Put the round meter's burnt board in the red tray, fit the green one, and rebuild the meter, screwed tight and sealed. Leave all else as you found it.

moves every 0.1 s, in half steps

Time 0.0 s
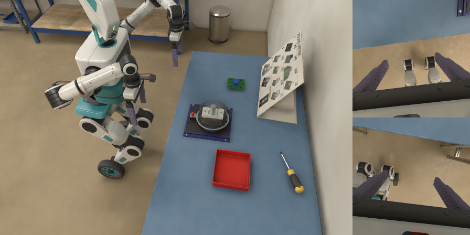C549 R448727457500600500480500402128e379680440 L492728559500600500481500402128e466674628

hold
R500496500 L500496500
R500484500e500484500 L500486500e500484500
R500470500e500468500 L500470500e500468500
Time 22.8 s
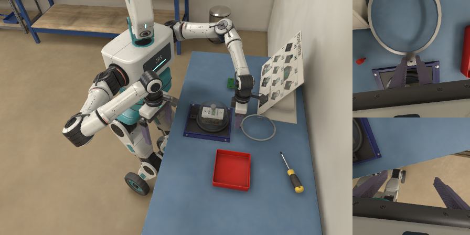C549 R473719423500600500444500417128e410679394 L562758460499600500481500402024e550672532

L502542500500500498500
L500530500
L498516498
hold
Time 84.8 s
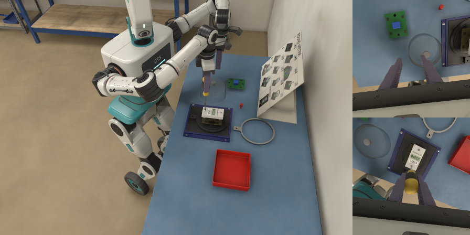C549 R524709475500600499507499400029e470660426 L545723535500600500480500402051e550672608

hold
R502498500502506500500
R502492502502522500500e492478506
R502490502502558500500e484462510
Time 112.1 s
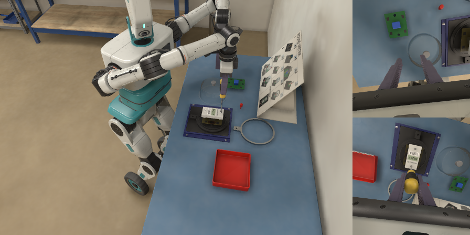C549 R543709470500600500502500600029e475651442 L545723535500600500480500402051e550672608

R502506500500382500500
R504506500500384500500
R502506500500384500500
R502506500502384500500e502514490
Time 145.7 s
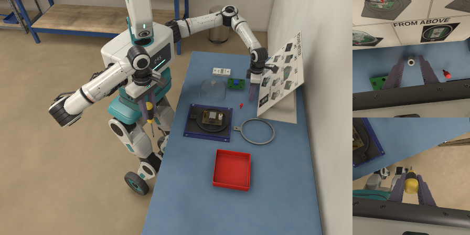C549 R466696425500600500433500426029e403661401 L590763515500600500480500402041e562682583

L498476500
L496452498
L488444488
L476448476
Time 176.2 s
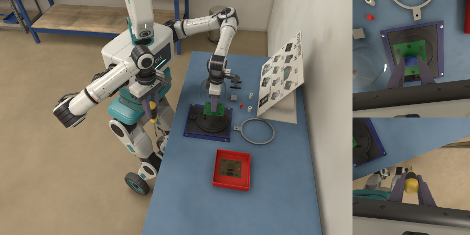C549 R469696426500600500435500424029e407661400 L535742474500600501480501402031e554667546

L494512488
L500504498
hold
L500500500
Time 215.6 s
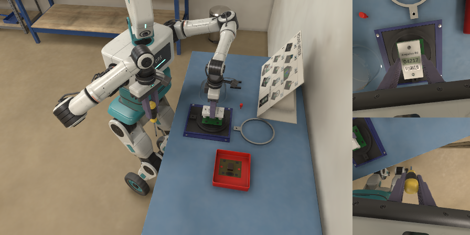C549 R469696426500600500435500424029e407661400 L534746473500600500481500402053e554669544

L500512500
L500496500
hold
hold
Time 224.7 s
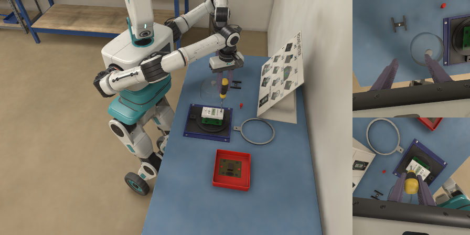C549 R543709470500600500403500477029e476651440 L545722538500600500480500402073e548673611

hold
hold
R502506500502546500500
R502506500502594500500
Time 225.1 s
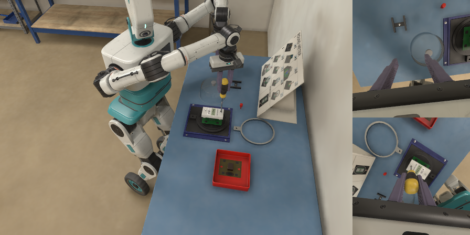C549 R543709470500600499400500492029e475651441 L545722538500600500480500402073e548673611

R500506502502608500500
R500506502500608498500e490480508
R500506502500610498500
R502506500502610500500
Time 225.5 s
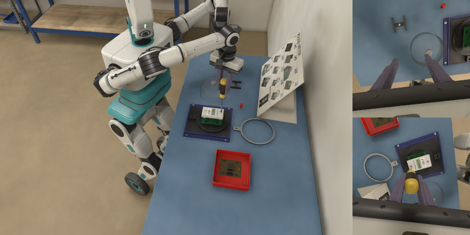C549 R543709470500600500427500568029e474647443 L545722538500600500480500402073e548673611

R502506500502610500500e492482516
R502506502500610500500
R502506504500610500500
R502506502500610500500
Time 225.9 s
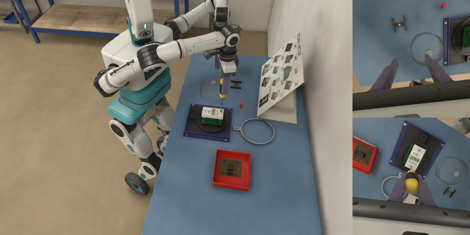C549 R543709470499600500501500600029e472644447 L545722538500600500480500402073e548673611

R500506502500610498500e490480520
R500506502500610498500
R502506502500608500500e496490512
R502506502500608500500e502498502
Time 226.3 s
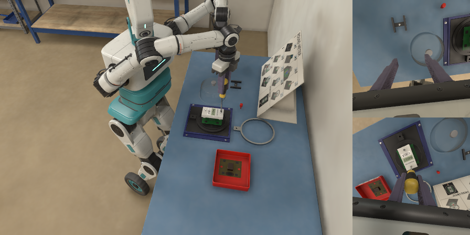C549 R543709471500600500574500567029e471640450 L545722538500600500480500402073e548673611

R502506500500610500500
R502506500500610500500e500502500
R502506502500610500500
R500506500500610500500e498500500
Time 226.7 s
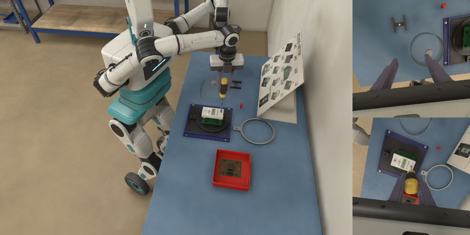C549 R543709471500600500600500491029e471640451 L545722538500600500480500402073e548673611

R500506500500610500500
R500506500500602500500
R502506502500564500500
hold
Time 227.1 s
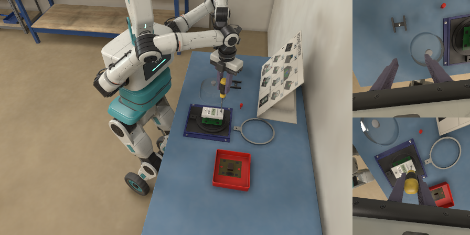C549 R543709471500600500571500430029e470639453 L545722538500600500480500402073e548673611

R500506500500504500500
R500506500
R500504500
R500498500500492500500
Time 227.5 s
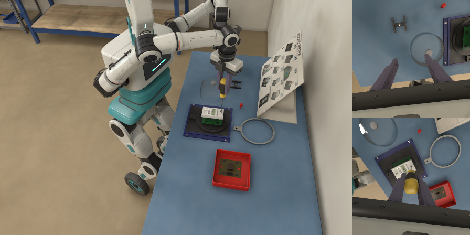C549 R543709471500600500570500429029e470639453 L545722538500600500480500402073e548673611

R500492500500478500500
R500490500500442500500
R500494500500406500500
R500498500500392500500
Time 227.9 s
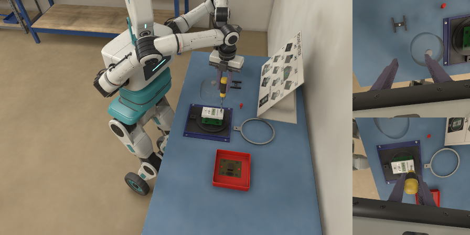C549 R543707471500600500594500465029e471640450 L545722538500600500480500402073e548673611

R500500500500390500500
R500500500500388500500
R500500500500388498500e506512484
R500500500500388500500
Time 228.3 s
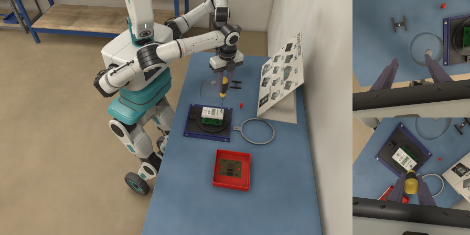C549 R543707471500600500588500547029e472644446 L545722538500600500480500402073e548673611

R500500500500388500500
R502500498500388500500
R500500498500388500500
R500498500500388498500
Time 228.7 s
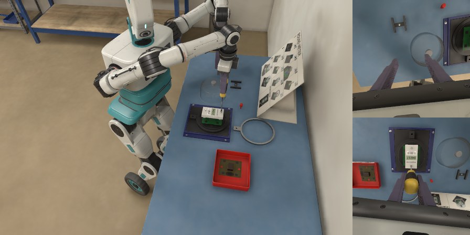C549 R543707470500600500522500598029e474648442 L545722538500600500480500402073e548673611

R500500500500388498500
R500500500500388500500e506512492
R500500500500388502500
R500500502500386500500
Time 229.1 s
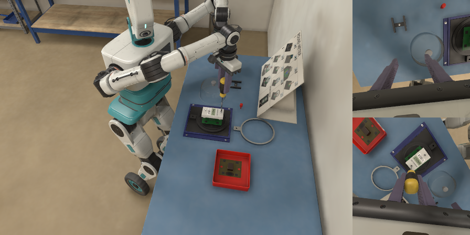C549 R543707470500600500440500580029e476652440 L545722538500600500480500402073e548673611

R500500500500386500500
R500500500500388500500
R500500500498388500500
R500500500498388500500
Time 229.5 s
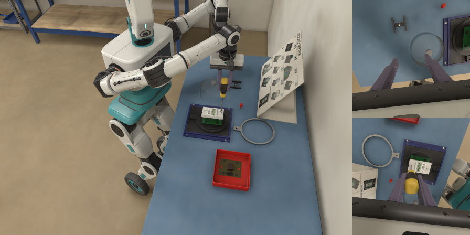C549 R543707470500600500400500506029e477656438 L545722538500600500480500402073e548673611

R500500500500388500500e504510496
R502500500500388500500
R500500500500396500500
R500508500500436500500
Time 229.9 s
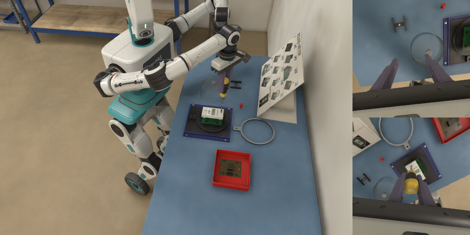C549 R543707470500600500429500430029e479658437 L545722538500600500480500402073e548673611

R500514500500486500500
R500510500500544500500
R500506500500592500500
R500506500500612500500
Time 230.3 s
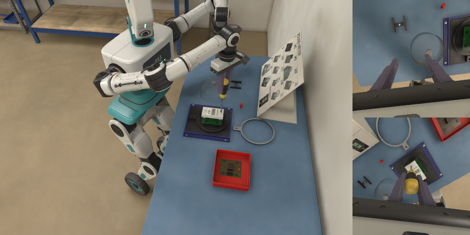C549 R543709470500600500413500451029e478658437 L545722538500600500480500402073e548673611

R500506500500616500500e492482504
R500506500500616500500
R500506500500616500500
R500506500500616500500
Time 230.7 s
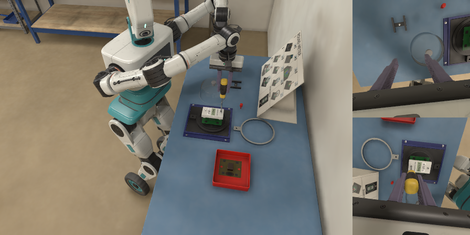C549 R543709470500600500406500535029e477655438 L545722538500600500480500402073e548673611

R500506500500616500500
R500506502500616500500e490480510
R500506502500616500500
R500506502500616500500
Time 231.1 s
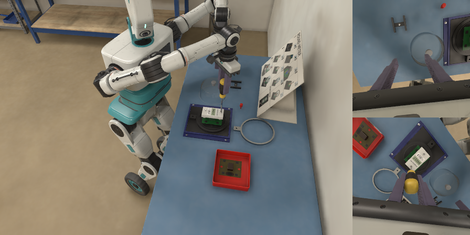C549 R543709470500600500467500594029e475651440 L545722538500600500480500402073e548673611

R500506502500616500500
R500506500500616500500
R502506500500616500500e490478516
R502506500500616500500
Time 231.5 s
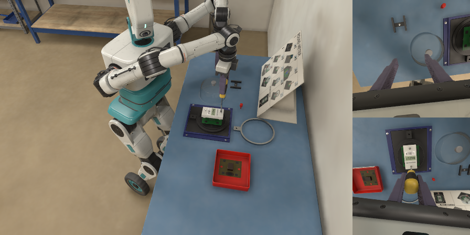C549 R543709470500600500551500586029e474647443 L545722538500600500480500402073e548673611

R500506502500616500500
R500506502500616500500
R502506502500616500500
R502506502500616500500
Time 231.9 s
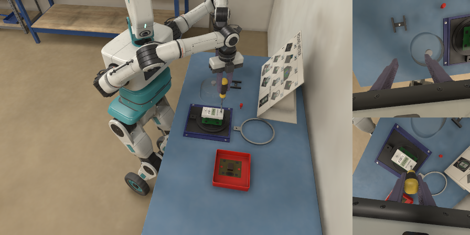C549 R543709471500600500599500516029e472643446 L545722538500600500480500402073e548673611

R502506500500616500500e492480528
R500506500500616500500
R500504500500610500500
R500504500500568500500
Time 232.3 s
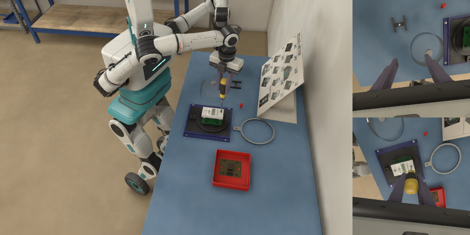C549 R543709471500600500577500436029e470639452 L545722538500600500480500402073e548673611

R502504500500524502500
hold
R500504500500502500500
hold
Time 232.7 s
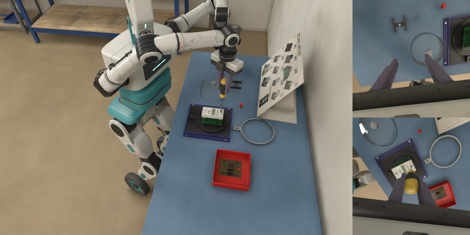C549 R543709471500600500570500429029e470639453 L545722538500600500480500402073e548673611

hold
R500498500500494500500
R500492500500480500500
R500490500500442500500
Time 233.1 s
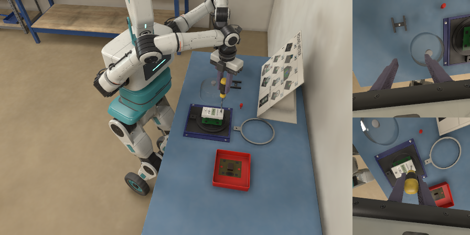C549 R543708471500600500575500434029e470639452 L545723538500600500480500402073e548673611

R500494500500406500500
R500500500500392500500
R500500500500388500500
R500500500500388500500
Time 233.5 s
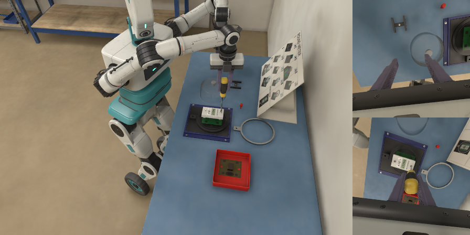C549 R543708471500600500600500506029e472643447 L545722538500600500480500402073e548673611

R500500500500388500500e504514484
R500500500500388500500
R500498500500388500500
R500498498500388500500
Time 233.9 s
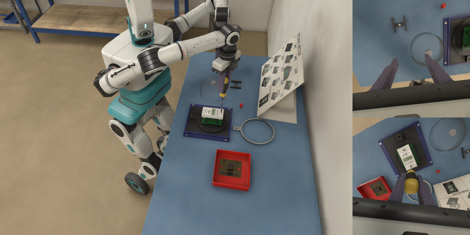C549 R543708471500600500560500580029e473646444 L545722538500600500480500402073e548673611

R500500500500388500500
R498502500500388500500
R500500500500388500500e504514488
R500500498500388500500
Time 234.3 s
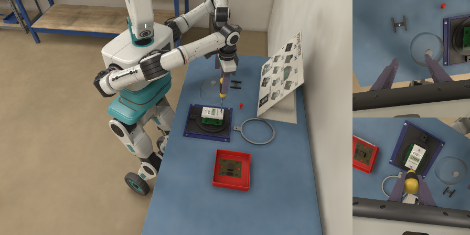C549 R543708471500600500479500598029e475650441 L545722538500600500480500402073e548673611

R500500500500388500500
R500500500500386500500
R500500500500386500500
R500500500500388500500e506512496
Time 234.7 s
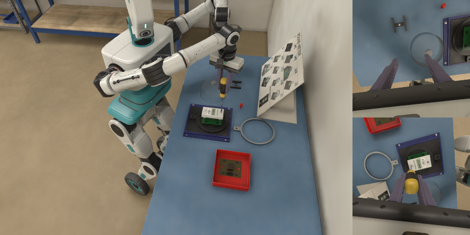C549 R543708470500600500412500547029e477654438 L545722538500600500480500402073e548673611

R500500500500388500500
R502498500500388500500
R502500500500388500500
R500500502498388500500
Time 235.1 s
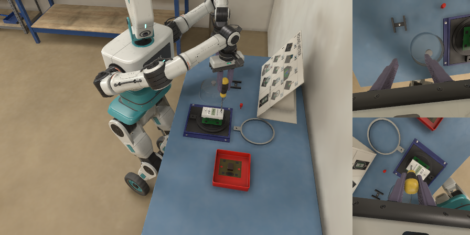C549 R543708470500600501407500464029e478657437 L545722538500600500480500402073e548673611

R500500502498396500500
R500508500498436502500
R500514500500486500500
R500510500500544500500e494494496
